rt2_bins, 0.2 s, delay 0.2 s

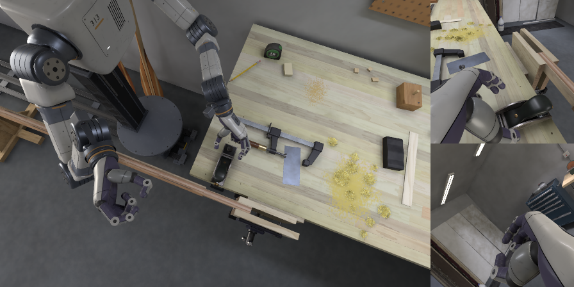R 496 -444 391, 100 1 -3, 1 -97 25, 9, tips 17 30 105, 18 63 106, 6 44 73, -10 40 65, -21 39 58. L 602 -191 82, -1 -59 -81, -100 1 1, 74, tips 15 -2 124, 23 -92 126, 6 -91 125, -10 -40 66, -21 -39 60. Base. Camera 624 -417 862, -9 28 -95, 93 35 1

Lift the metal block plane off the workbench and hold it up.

0 128 128 128 128 128 128 217 128 128 128 128 128 128 128 128 128 128 128 128 128 128 128 128 128 128 128 128 129 57 128 128 128 128 128 128 128 128 128 128 128 128 128 128 128 128 128 128
